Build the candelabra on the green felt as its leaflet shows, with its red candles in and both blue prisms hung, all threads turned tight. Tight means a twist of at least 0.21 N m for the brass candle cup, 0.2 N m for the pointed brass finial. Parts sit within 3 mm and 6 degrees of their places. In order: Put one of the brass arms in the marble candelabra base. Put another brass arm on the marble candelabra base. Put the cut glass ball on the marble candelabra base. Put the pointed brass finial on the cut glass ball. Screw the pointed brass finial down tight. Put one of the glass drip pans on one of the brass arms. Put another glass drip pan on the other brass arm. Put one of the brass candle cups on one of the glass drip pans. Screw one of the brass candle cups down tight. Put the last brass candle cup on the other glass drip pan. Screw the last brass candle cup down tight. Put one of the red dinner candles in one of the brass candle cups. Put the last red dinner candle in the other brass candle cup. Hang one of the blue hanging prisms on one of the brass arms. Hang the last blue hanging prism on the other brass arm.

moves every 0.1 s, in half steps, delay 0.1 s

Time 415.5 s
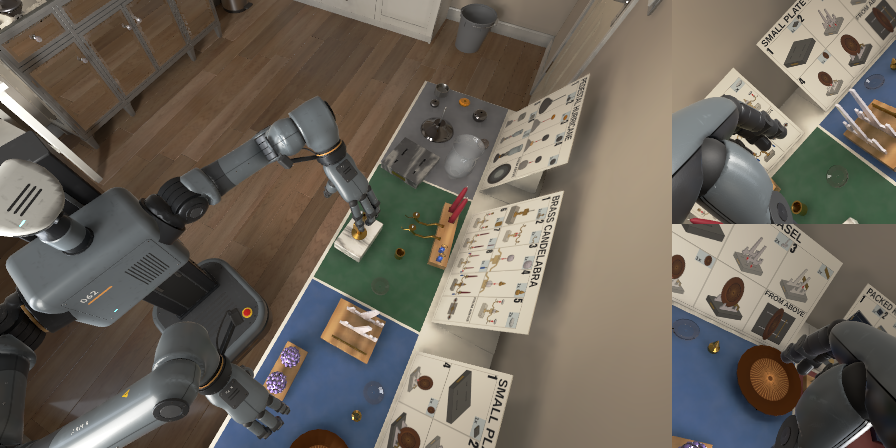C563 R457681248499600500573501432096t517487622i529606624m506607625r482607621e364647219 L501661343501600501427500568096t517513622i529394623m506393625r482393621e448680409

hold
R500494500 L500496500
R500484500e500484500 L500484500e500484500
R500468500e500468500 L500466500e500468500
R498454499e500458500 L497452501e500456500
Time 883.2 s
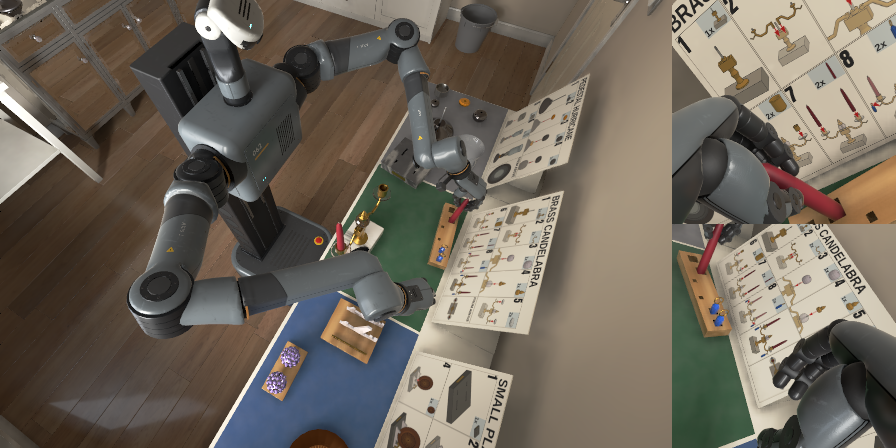C563 R537693298499600500596500529038t517520623i526574625m506574625r487540566e428626281 L595715380500600500405500531009t517466623i525440624m506442624r487459559e540643469

L498472499r500499498e498488506
L498468499e497490507
L499464502e497482503
L500454500e496482505
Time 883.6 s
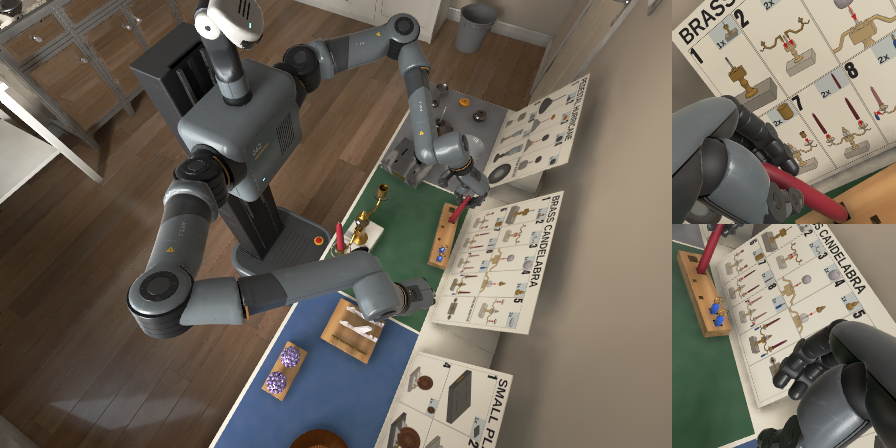C563 R537693298499600500596500529038t517520623i526574625m506574625r487540566e428626281 L595710379500600500405500531009t517466623i525440624m506442624r486458557e540640469

L496452500500504500500e494480508
L488458502501512503500
L481464503500520500500
L471472503500526500500
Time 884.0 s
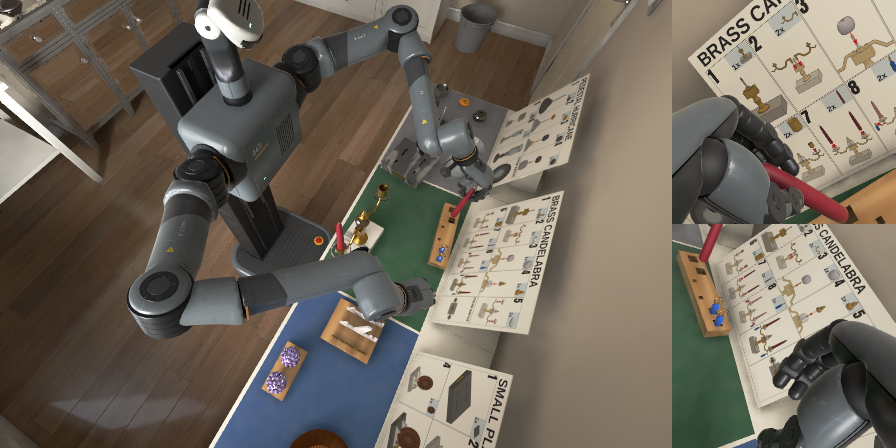C563 R537693298500600501596500529038t517520623i526574625m506574625r487540566e428626281 L594700379499600500407500537009t517466623i525440624m506442624r486458557e539635471

L465474505499532502500
L463474506499536502500
L461474505500536500500
L461474505500536500500
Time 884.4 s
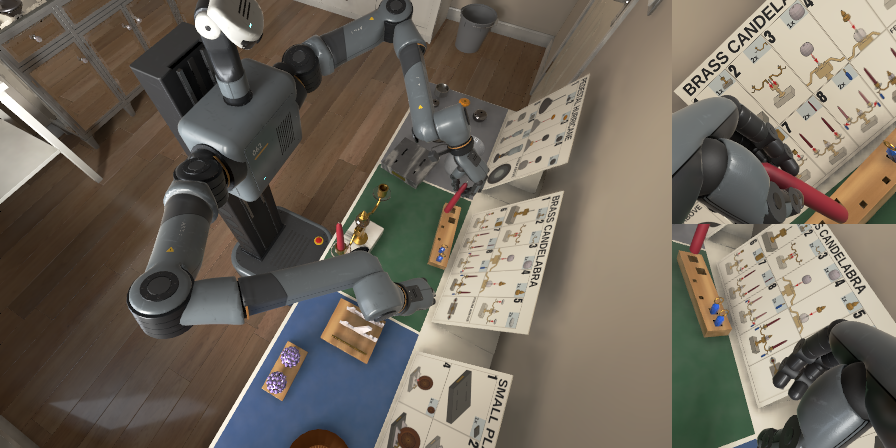C563 R537693298499600501596500529038t517520623i526574625m506574625r487540566e428626281 L586694380499600499419500558009t517466623i525440624m506442624r486458557e535632478

L461476505499538502500
L461476505499538502500
L461474505499536502500
L461474505499536502500
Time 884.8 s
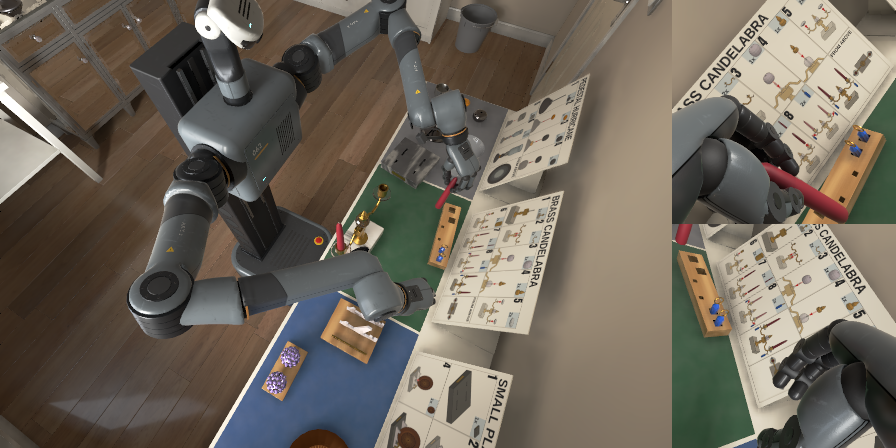C563 R537693298499600501596500529038t517520623i526574625m506574625r487540566e428626281 L577689381499600499438501578009t517466623i525440624m506442624r486458557e531630483

L460474502499538502500
L461474505500538500500
L461474505500538500500e487484510
L461474505501536503500
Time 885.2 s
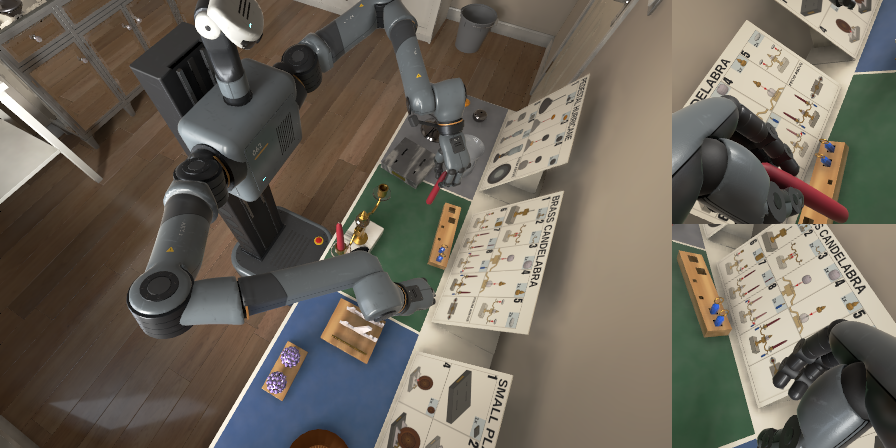C563 R537693298499600501596500529038t517520623i526574625m506574625r487540566e428626281 L569683382499600498462501593009t517466623i525440624m506442624r486458557e528627487

L461474505501536503500
L461474505499538502500
L461474505499538502500
L461474505500538500500
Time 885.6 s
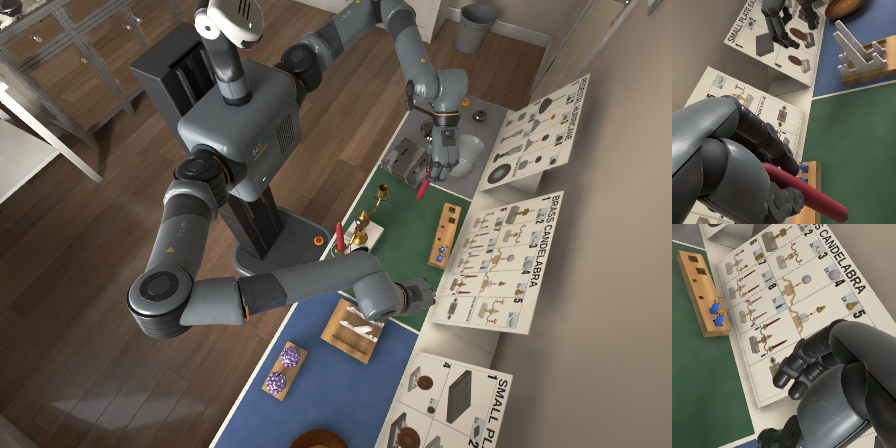C563 R537693298499600500596500529038t517520623i526574625m506574625r487540566e428626281 L560677382498600498489502599008t517466623i525440624m506442624r486458557e526625489

L461474505500538500500
L461474505501536503500
L461474505501536503500
L463476506501538503500
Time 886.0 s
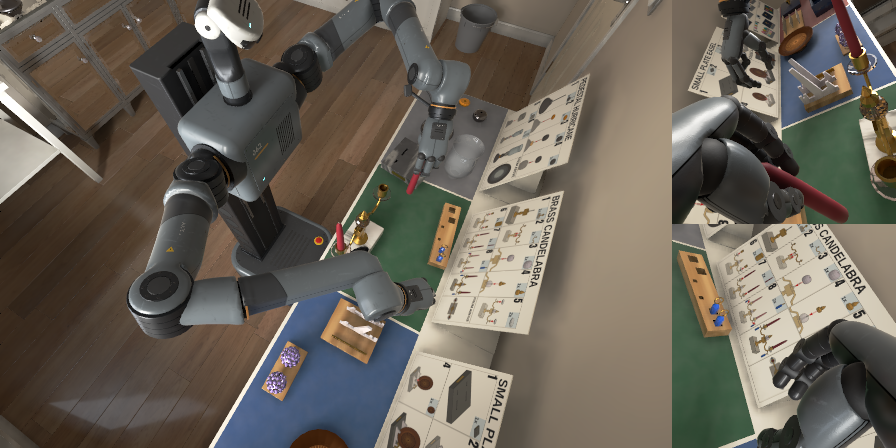C563 R537693298499600500596500529038t517520623i526574625m506574625r487540566e428626281 L551672383498600498517502599008t517466623i525440624m506442624r486458557e526624489

L463476506499538502500
L462474503500538500500e505492489
L462474503502536501500e506490485
L461474505502536501500e509494484
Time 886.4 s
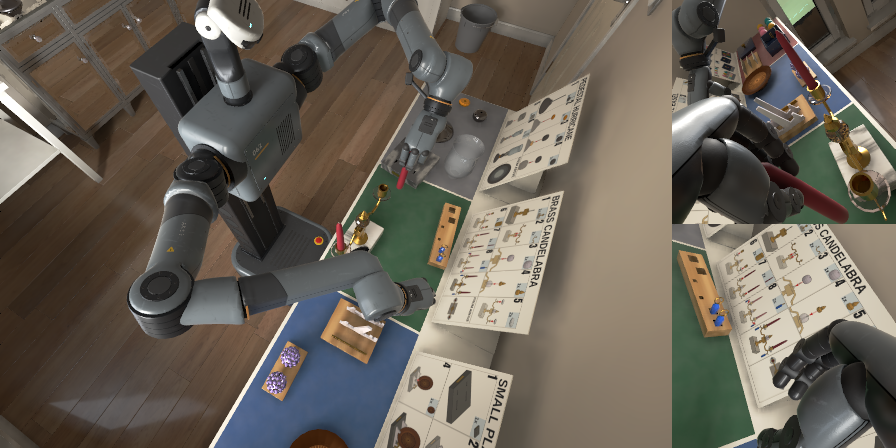C563 R537693298499600500596500529038t517520623i526574625m506574625r487540566e428626281 L543666384498600498544503590008t517466623i525440624m506442624r486458557e527623487

L463476504499536502500e508496486
L468478504499532502500
L472488503500526500500
L477504503500520500500
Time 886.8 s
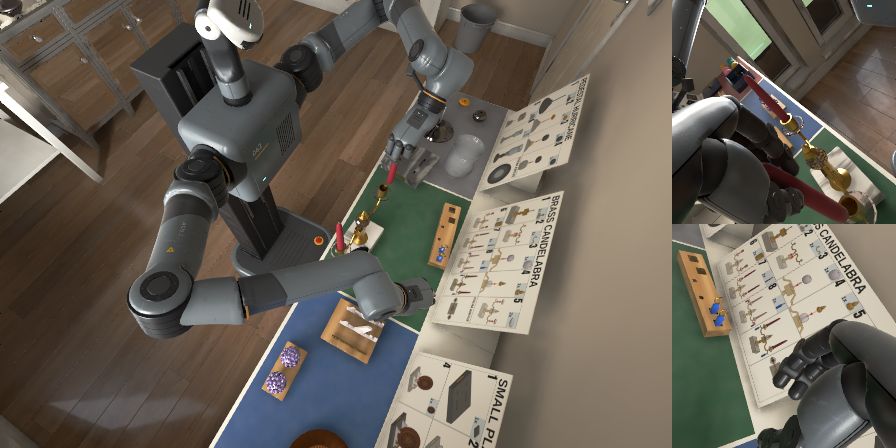C563 R537693298499600500596500529038t517520623i526574625m506574625r487540566e428626281 L535661384497600498565504576008t517466623i525440624m506442624r486458557e528622484

L484518502501512503500
L492526499501506503500
L498522499
L500510500
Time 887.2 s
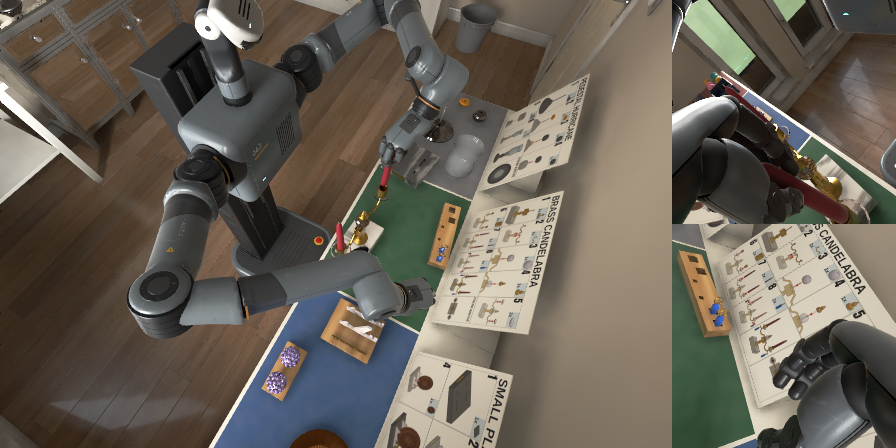C563 R537693298500600500596500529038t517520623i526574625m506574625r487540566e428626281 L532665385496600499571504570008t517466623i525440624m506442624r486458557e529623483

hold
hold
L500500500
L503504499
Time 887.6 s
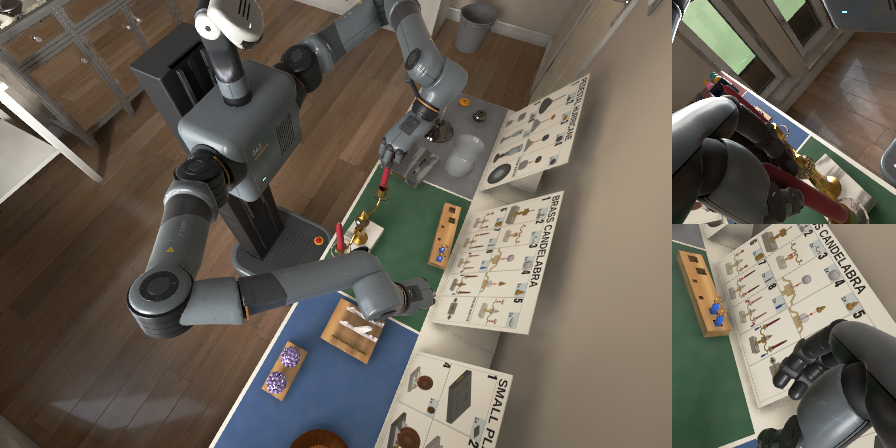C563 R537693298500600500596500529038t517520623i526574625m506574625r487540566e428626281 L532666385496600499571504570008t517466623i525440624m506442624r486458557e529624483

L503508499497498501500
L503510499
L502510501497500501500
L500510500
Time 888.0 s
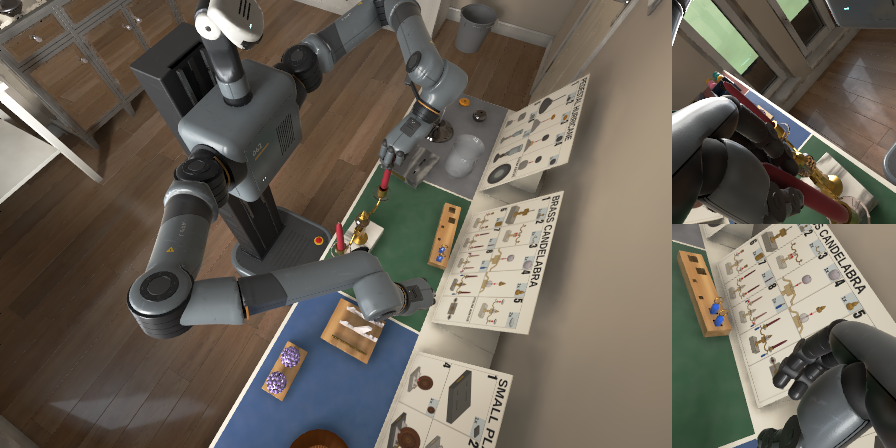C563 R537693298499600500596500529038t517520623i526574625m506574625r487540566e428626281 L533668384495600497571505571008t517466623i525440624m506442624r486458557e529624483

L500510500
L500510500
L498512499
L497512501
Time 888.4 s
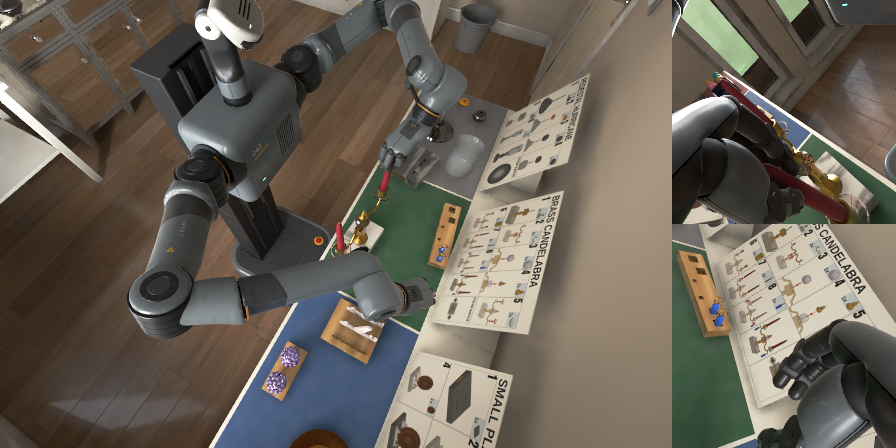C563 R537693298499600500596500529038t517520623i526574625m506574625r487540566e428626281 L533670384495600497571506570008t517466623i525440624m506442624r486458557e530625483

L499510502
L500508500
L500510500
L500510500
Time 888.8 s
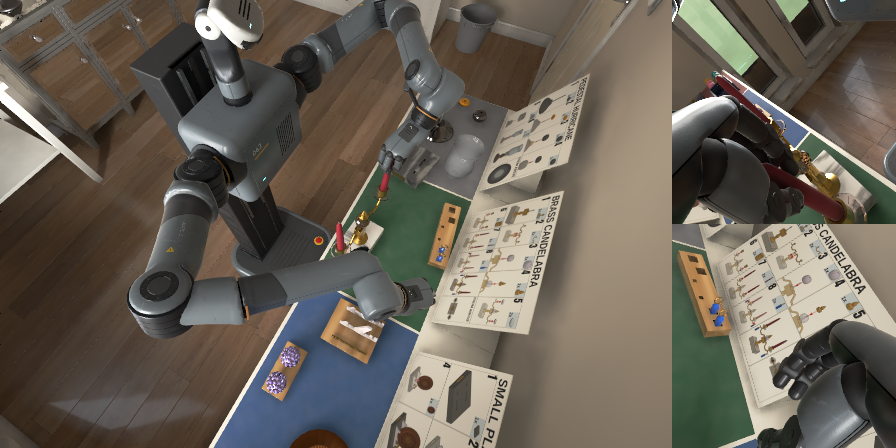C563 R537693298500600500596500529038t517520623i526574625m506574625r487540566e428626281 L533672384495600497571506570008t517466623i525440624m506442624r486458557e530626484

L500510500
hold
hold
L500500500
hold
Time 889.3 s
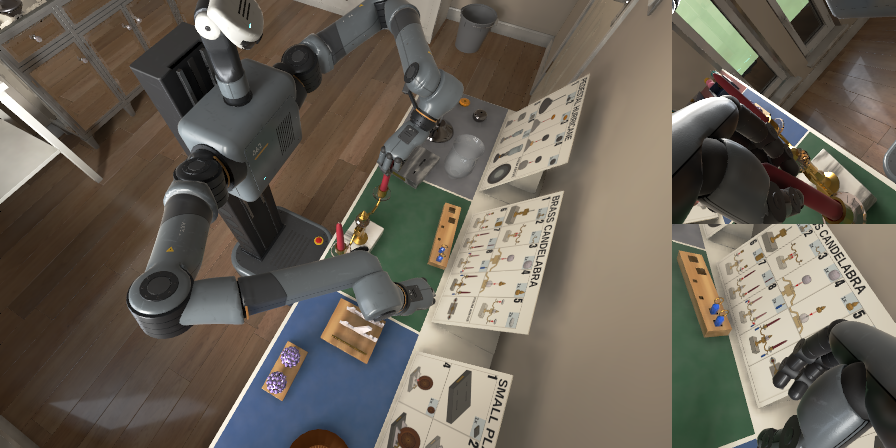C563 R537693298500600500596500529038t517520623i526574625m506574625r487540566e428626281 L533674384495600497571505570008t517466623i525440624m506442624r486458557e530626484

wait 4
Lt501495499i500503499m500502499
Lt500499500i500501500m500501500
Lt500501500i500499500m500499500
Lt500501500i500498500m500498500
Lt500502500i500497500m500497500
Lt500502500i500497500m500497500
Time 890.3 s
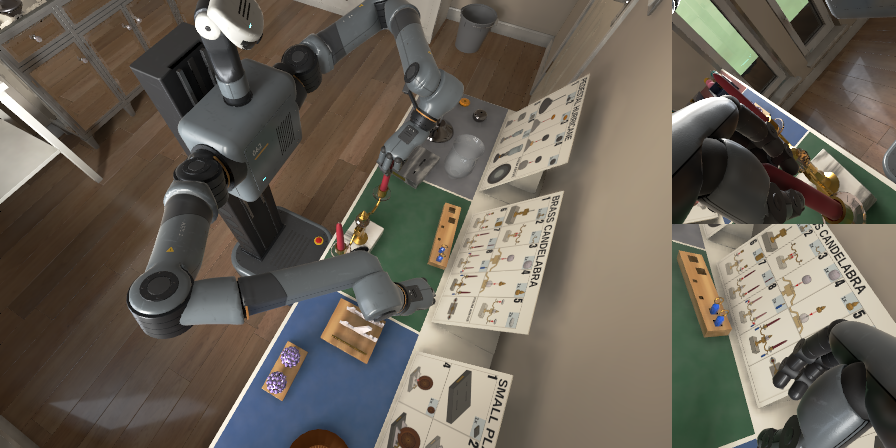C563 R537693298500600500596500529038t517520623i526574625m506574625r487540566e428626281 L533674384495600497571505570012t517468623i525438624m506441624r486458557e530626484

Lt500506500i500495500m500492500r500501503
Lt500504500r500501505
Lt500503500r500501505
Lr500501506
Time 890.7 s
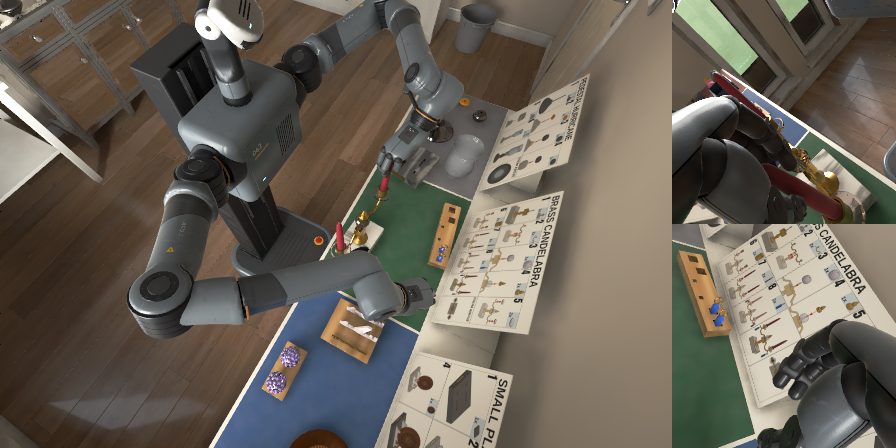C563 R537693298500600500596500529038t517520623i526574625m506574625r487540566e428626281 L533674384495600497571505570023t517473623i525433624m506433624r487459560e530626484

Lr500501505
Lr500501504
Lr500500502
hold
hold
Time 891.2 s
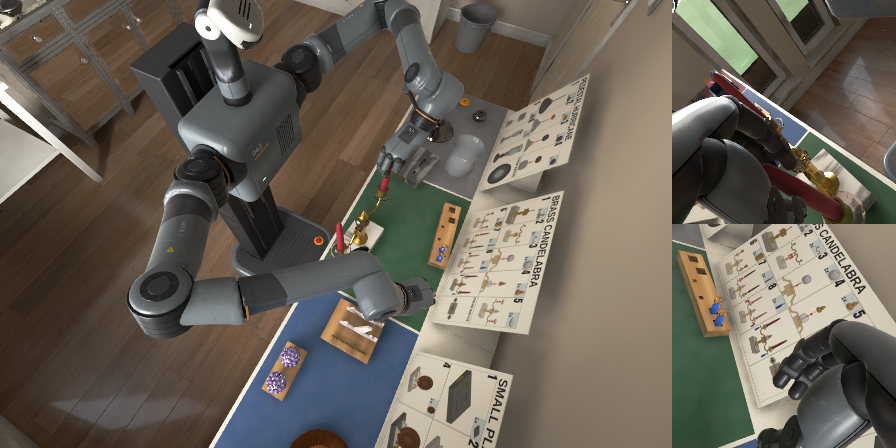C563 R537693298500600500596500529038t517520623i526574625m506574625r487540566e428626281 L533674384495600497571505570024t516473623i525433624m506432624r487460566e530626484

Lt500501501i500498501m500501500
Lt500509502i501490503m500508495
Lt500522502i502477503m500521479
Lt501532499i503472500m500522463
Lt501530497i503473496m500513460
Lm500503473
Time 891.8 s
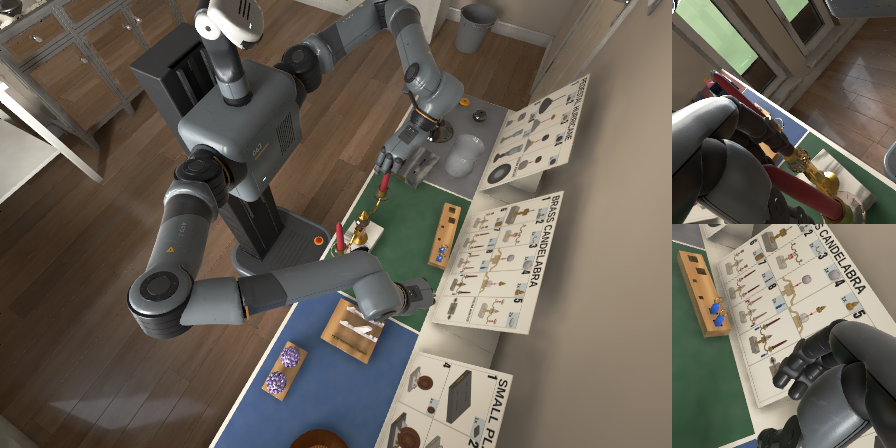C563 R537693298500600500596500529038t517520623i526574625m506574625r487540566e428626281 L533674384495600497571505570045t517493626i527411628m506453603r487460566e530626484

Lt500509498m500500488
Lm500500496
hold
Lt500501500
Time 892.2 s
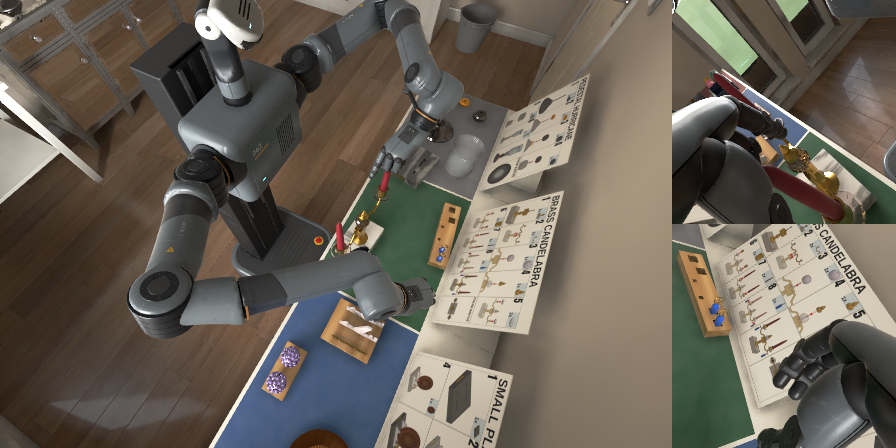C563 R537693298500600500596500529038t517520623i526574625m506574625r487540566e428626281 L533674384495600497571505570071t517513622i529395624m506456575r487460566e530626484

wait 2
L499484502t500495501i500505501
L499466502t500490502i499510501
L499450502t500485502i499511501
L501442503502498501500i499512500
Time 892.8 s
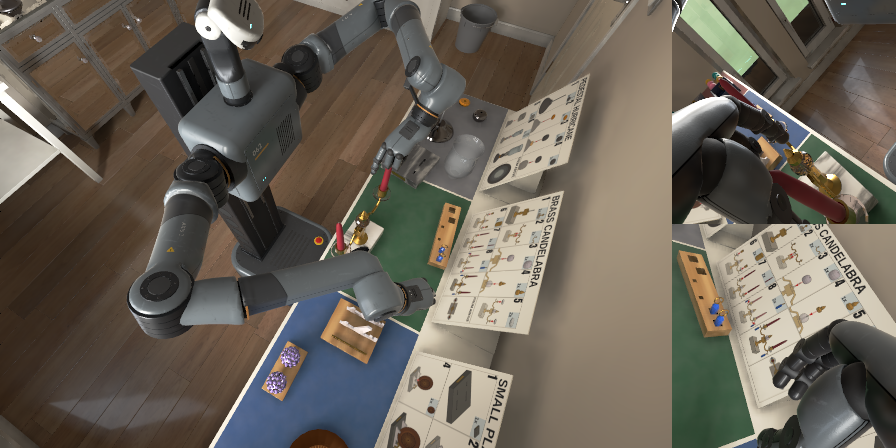C563 R537693298499600500596500529038t517520623i526574625m506574625r487540566e428626281 L533669385495600497571505570061t517507623i528403625m506456575r487460566e530626484

L510448498503494503500t500493500i499512500
L518462493501486507500i499512500
L530480487503478512500t500498498i499512500
L539494484504472517500t500492499i499512500
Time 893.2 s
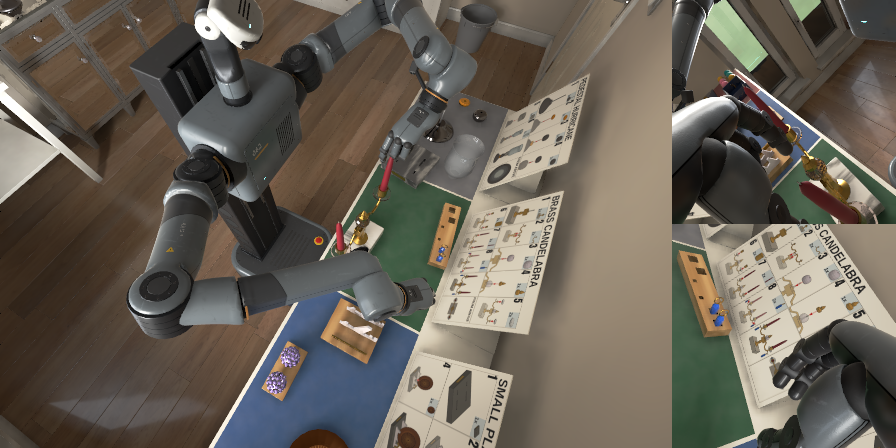C563 R537693298500600500596500529038t517520623i526574625m506574625r487540566e428626281 L535659384492600497565507576044t517497624i527417625m506456575r487460566e530624483

L545502482504468517500t500489500i499512500
L545502482504466517500t499489500i499505500e505496489
L545500482506466518500t500490500i500505500e505496489
L545498482504466517500t500491500
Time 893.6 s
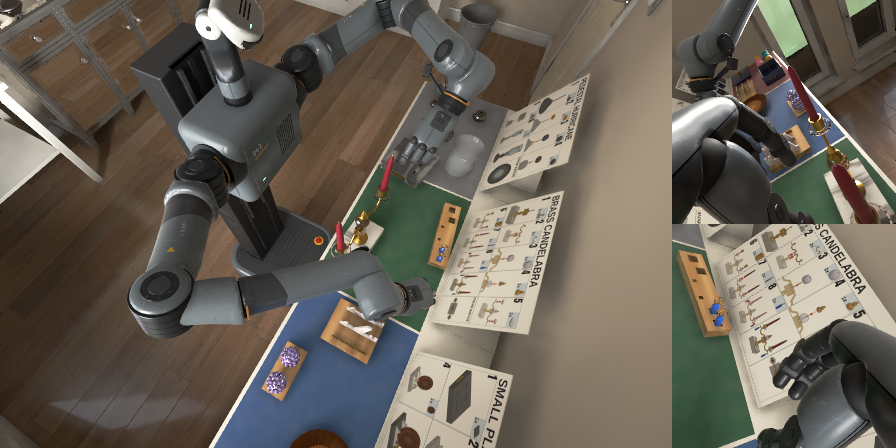C563 R537693298499600500596500529038t517520623i526574625m506574625r487540566e428626281 L545659380479598497544512589026t517485624i526429625m506456575r487460566e531624480

L545502482504468517500t500495500i500501500
L546502483504468515500t500498500i500505499m500500499
L546502483506466516500t500499500i500501500
L543504481506466518500i500501500
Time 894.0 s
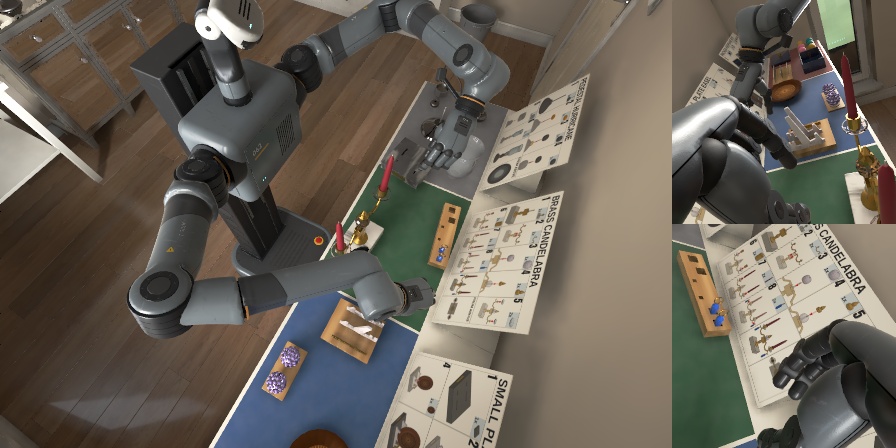C563 R537693298500600500596500529038t517520623i526574625m506574625r487540566e428626281 L555659376467594494519513597018t517479624i525433625m506456575r487460566e533625477

L542514483504466517500t500495499i500503499r500500499
L544528484504466517500t500498500i500499500r500500501
L544546484504466517500t500498500
L546562485504466517500r500500501e509512489
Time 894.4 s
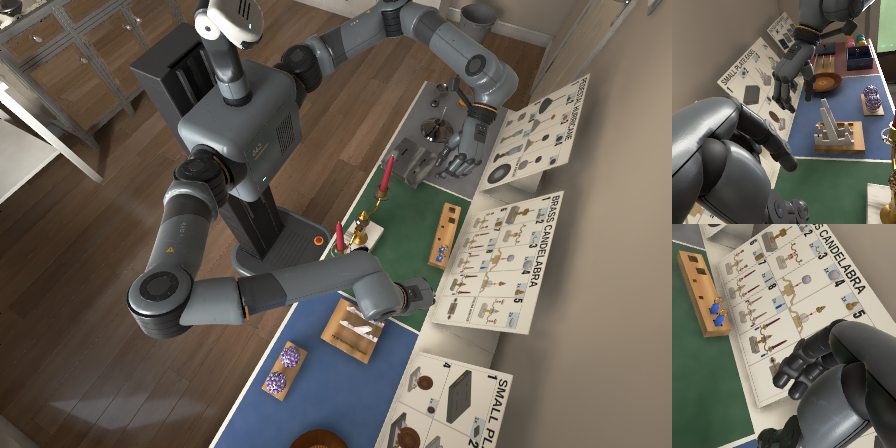C563 R537693298500600500596500529038t517520623i526574625m506574625r487540566e428626281 L564663373457589487492510599015t517476623i525434624m506456574r487460567e535627475

L546578485504468517500e510516487
L545588482504468515500
L544594484504466515500m500500501
L542596483504466517500
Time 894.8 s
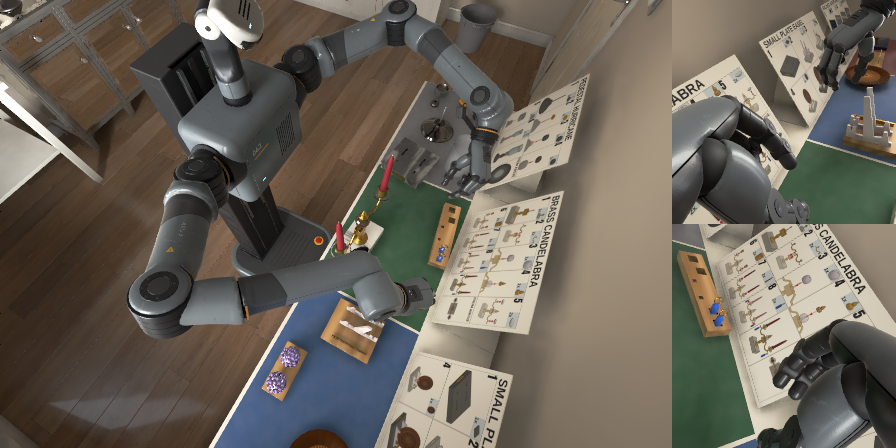C563 R537693298500600500596500529038t517520623i526574625m506574625r487540566e428626281 L574681369449584479467504594016t517476624i525432625m506456574r487460567e538631471

L544596484504466517500e513528475
L544596484504466515500e514532471
L544594484506466516500e513536469
L542596483506466518500e511538463
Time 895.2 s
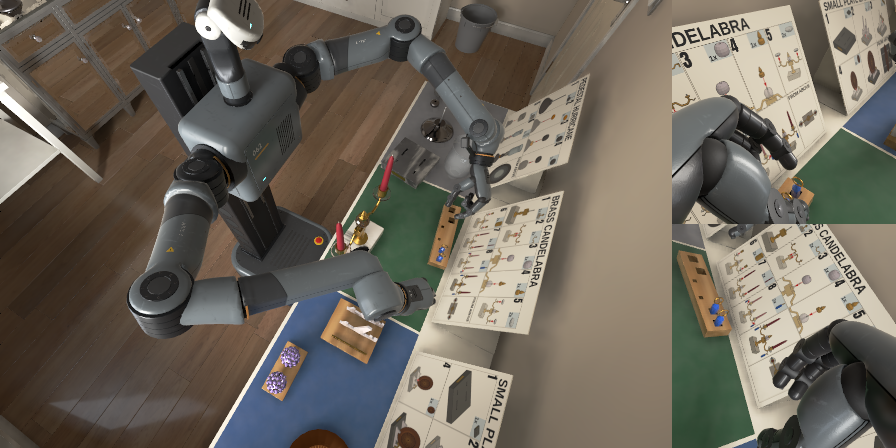C563 R537693298500600500596500529038t517520623i526574625m506574625r487540566e428626281 L584701366446578468444495583015t517476623i525432625m506456575r487460567e541638466

L541592485504466515500
L538588483503468514500
L525576482502476510500
L508564482503482508500
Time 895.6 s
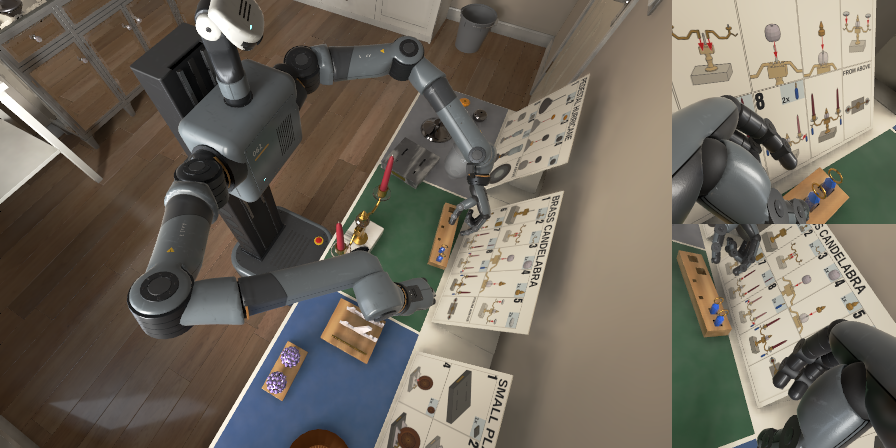C563 R537693298500600500596500529038t517520623i526574625m506574625r487540566e428626281 L592721362445572457428484567015t517476623i525432625m506456575r487460567e543648458

L494544482
L488530488
L490514493
hold
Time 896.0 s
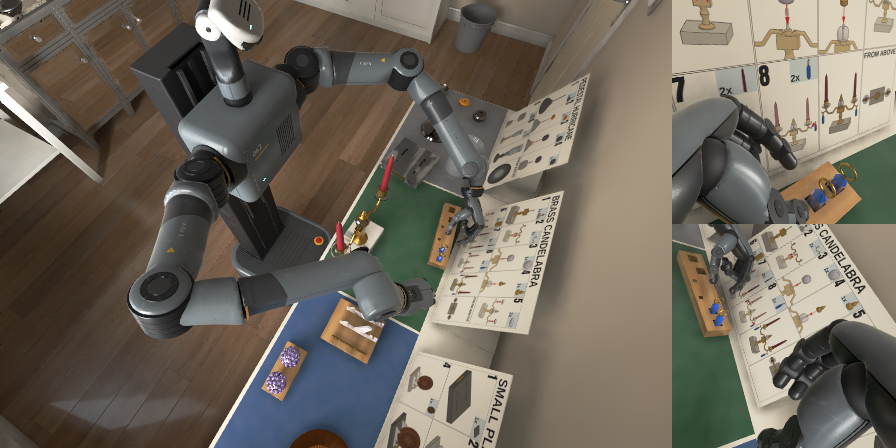C563 R537693298500600500596500529038t517520623i526574625m506574625r487540566e428626281 L591730359446571455424482563015t517476623i525432625m506456575r487460567e544653453

L500498500
hold
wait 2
L495506496500498500500e501492492
L491512492e501498494
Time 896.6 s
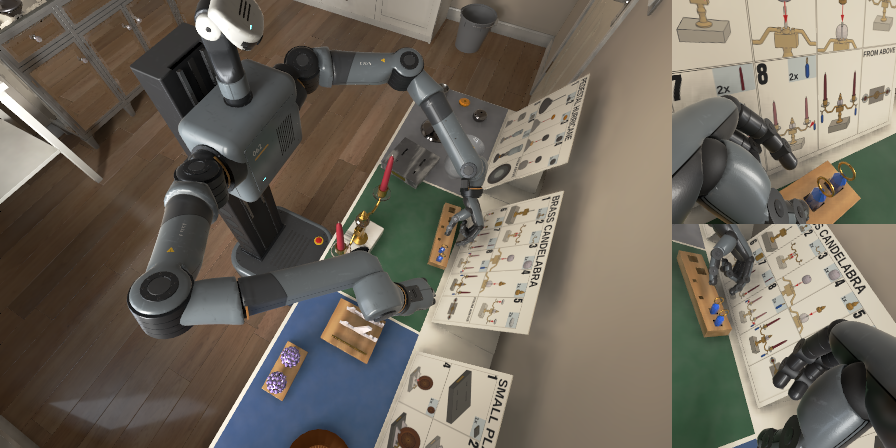C563 R537693298499600500596500529038t517520623i526574625m506574625r487540566e428626281 L591730359446571455424482563015t517476623i525432625m506456575r487460567e544653453

L484518487e501508492
L479526482e499512491
L479526482e500506485
L480526485e499504487
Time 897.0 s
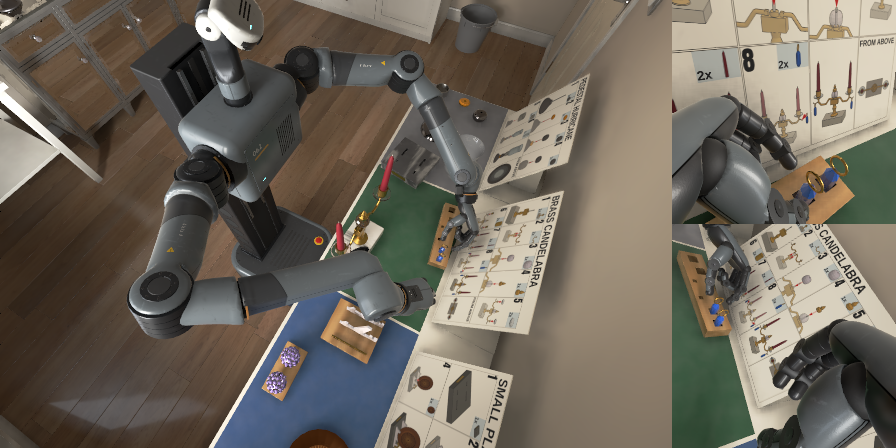C563 R537693298500600500596500529038t517520623i526574625m506574625r487540566e428626281 L588734355446571455424482562015t517476623i525432625m506456575r487460567e544654451

L485520489e499506493
L487514490
hold
hold
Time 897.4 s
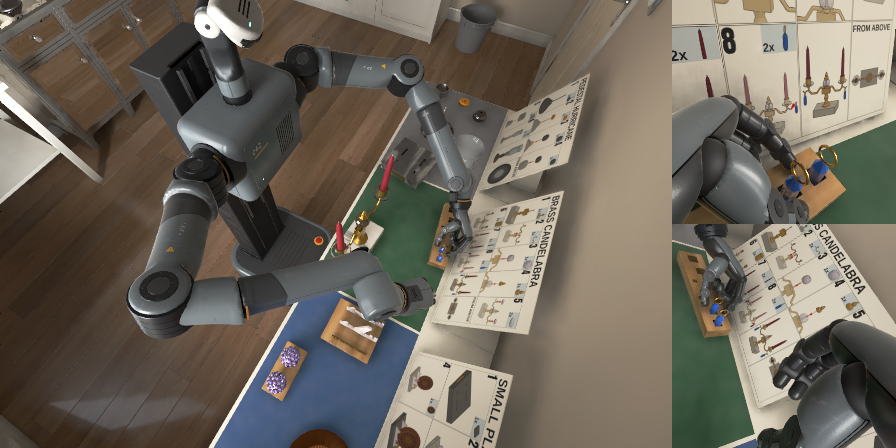C563 R537693298500600500596500529038t517520623i526574625m506574625r487540566e428625281 L585738353446571455424482562015t517476623i525432625m506456575r487460567e544655449

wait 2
Lt500495500i500505500
hold
Lt500495500i500505500
Lt500496500i500505500
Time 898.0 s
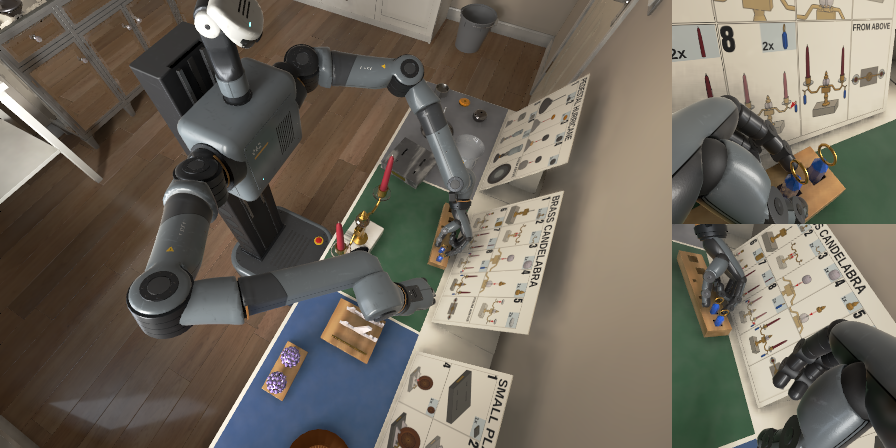C563 R537693298499600500596500529038t517520623i526574625m506574625r487540566e428625281 L585738353446571455424482562010t517473624i525436625m506456575r487460567e544655449

Lt500496500i500505500
Lt500496500i500505500
Lt499500500i500501500
Lt500496499i500505498m500500499r500500499
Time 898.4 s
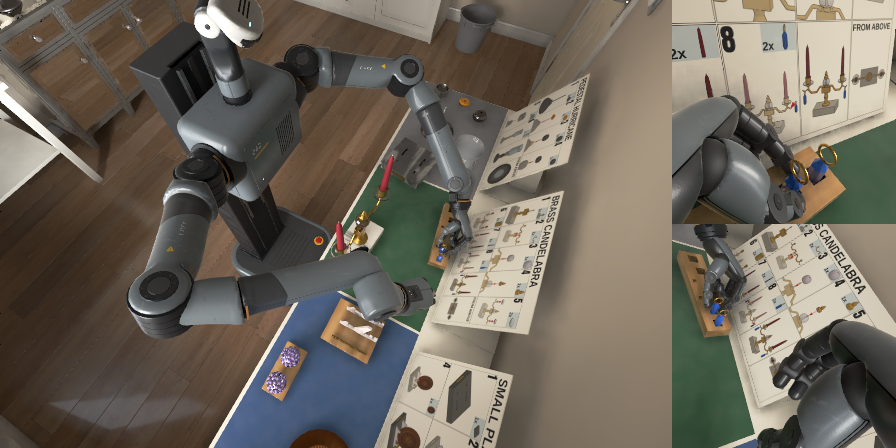C563 R537693298500600500596500529038t517520623i526574625m506574625r487540566e428625281 L585738353446571455424482562005t517469624i525440625m506456575r487460567e544655449

Lt501493498i500508497m500500497r500500497
Lt501492498
Lt501492498i499507498m500500497r500500497
Lm500500497r500500497
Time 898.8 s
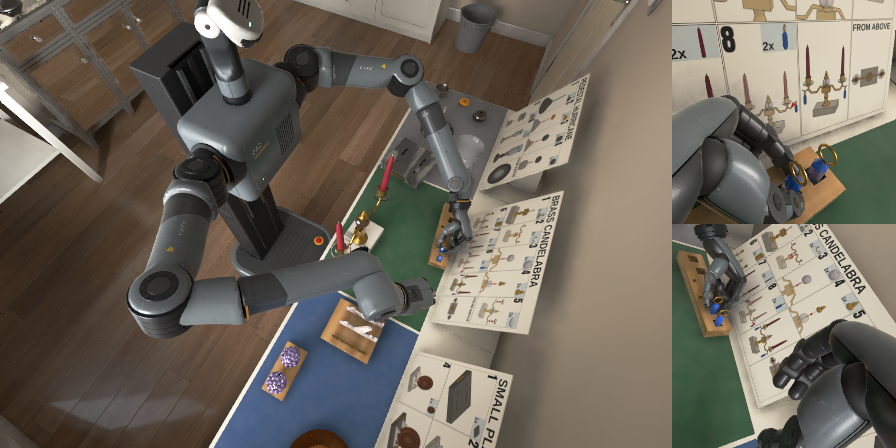C563 R537693298500600500596500529038t517520623i526574625m506574625r487540566e428625281 L585738353446571455424482562003t517468623i525441625m506456573r487460565e544655449

Lm500500497r500500497
Lt502492498m500500497r500500497
hold
Re497510501 L500494500i499508497m500500497r500500497
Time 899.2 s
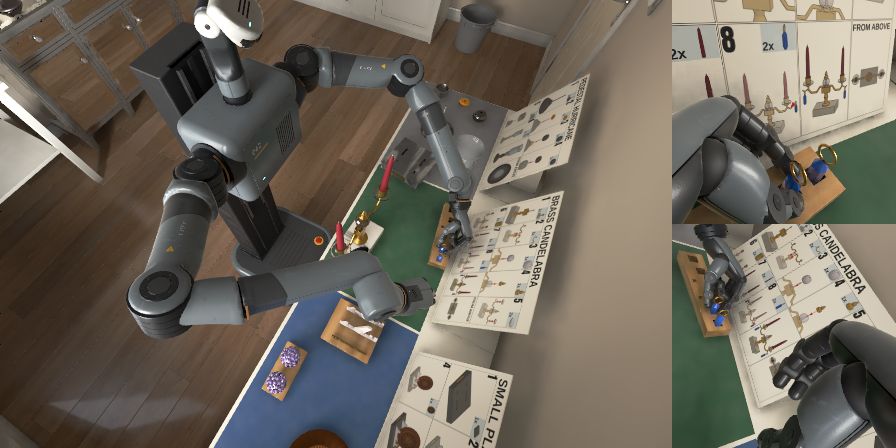C563 R537693298500600500596500529038t517520623i526574625m506574625r487540566e428625281 L585738353446571455424482562003t516468623i525441625m506456569r487460561e544655449

L500484500
L499474502
L498468499m500500497r500499498
L499464502
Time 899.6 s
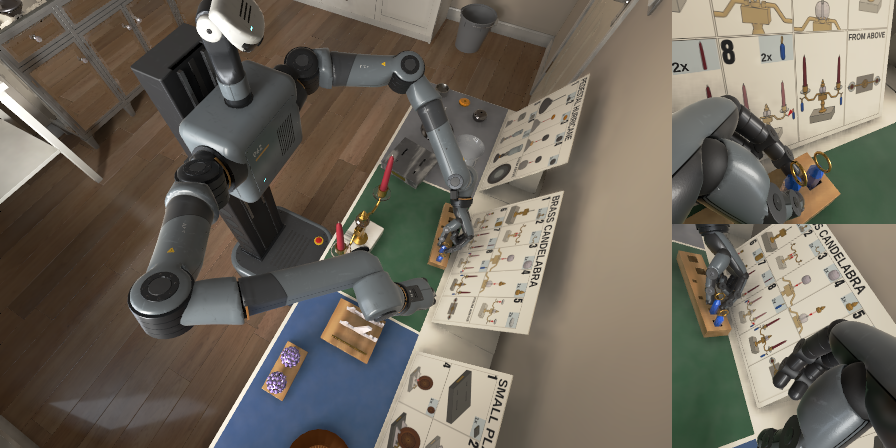C563 R537693298500600500596500529038t517520623i526574625m506574625r487540566e427627281 L585734353446571455424482562003t516468623i525442625m506456566r487460558e544654450

L497458503
L489462515500502500500m500499499r500498499
L474472535500506500500
L459482556499510502500e491476557
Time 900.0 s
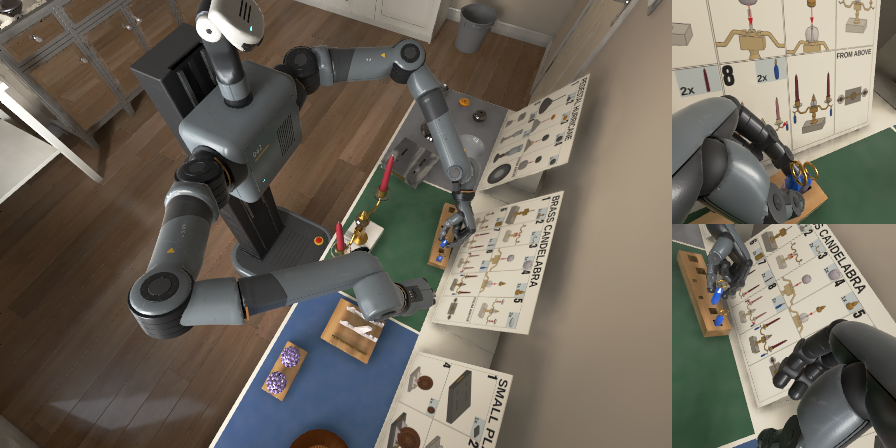C563 R537693298499600501596500529038t517520623i526574625m506574625r487540566e428627281 L583726355446571455424482563003t516468623i525442625m506455564r486458556e544648454

L448488571499512502500e483474569
L443490578499512502500
L439492581498514504500
L439492582498516504500
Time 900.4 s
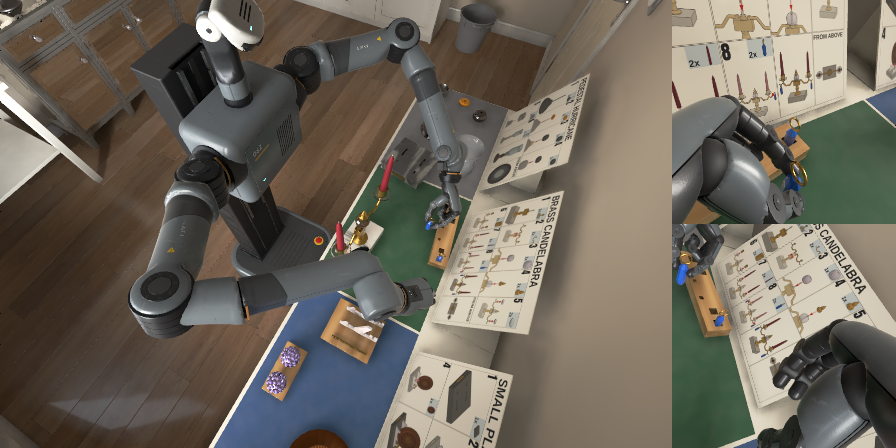C563 R537693298499600501596500529038t517520623i526574625m506574625r487540566e428627281 L571724370442571459430482569003t516468623i525442625m506455564r486457556e540642468

L439490582499514502500
L439490582499514502500e461482566
L441490581499514502500e460482559
L445492572499514502500
